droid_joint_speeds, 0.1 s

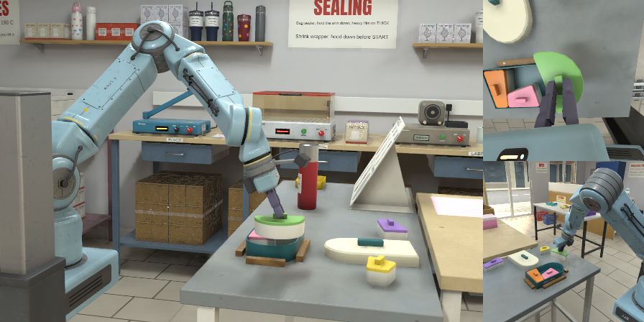R joints 23 44 -71 122 67 46 108, 188 -470 123, 5 -41 -91, -99 -12 0, 11. Torso joints 521. Camera -1033 -682 410, 96 23 -15, 24 -97 2

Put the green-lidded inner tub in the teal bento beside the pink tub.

[-0.48, 0.11, -0.16, 0.05, -0.05, -0.04, 0.53, 1.00, 0.001]
